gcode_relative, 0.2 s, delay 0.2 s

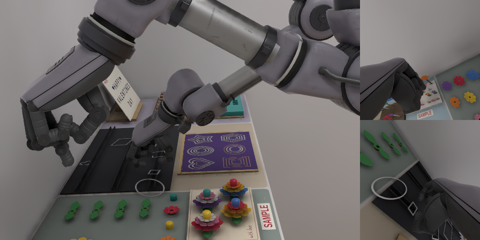R 272 -304 27, -8 -29 -95, 99 -15 -4, 16, tips 15 25 108, 23 68 109, 5 44 74, -11 40 66, -27 37 59. L 394 281 283, 0 0 -100, -100 0 0, 0, tips 21 -44 80, 20 -47 125, 5 -44 74, -11 -40 66, -27 -37 59. Base. Camera 315 870 500, -9 -95 -30, -99 12 -7

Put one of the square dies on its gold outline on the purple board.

T1 G91 G1 X-0.5 Y-1.0 Z0.2 A0.9 B-2.0 C-7.2 S15.6
